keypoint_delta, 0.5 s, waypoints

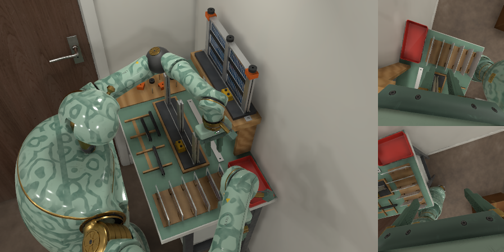R 131 992 432, 1 100 0, 32 0 -95, 110. L 91 1018 689, 6 99 -16, -91 -1 -42, 30. Base. Camera 1259, 1 79 61, 100 -1 0

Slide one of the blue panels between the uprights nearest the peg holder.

R500500501 L509603479503500500505498494 B500500500
